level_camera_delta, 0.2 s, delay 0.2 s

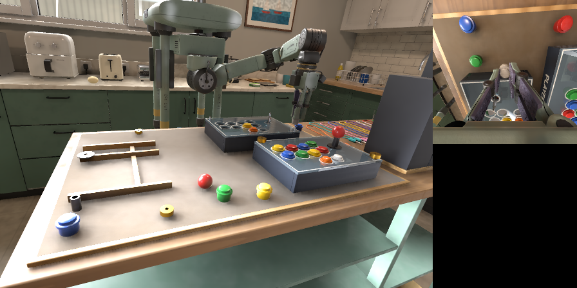R 310 195 835, 0 100 0, 31 0 -95, 17. Base. Camera 305, 3 38 93, 100 -8 0

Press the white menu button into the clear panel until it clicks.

R414483442500500501492 B500500500
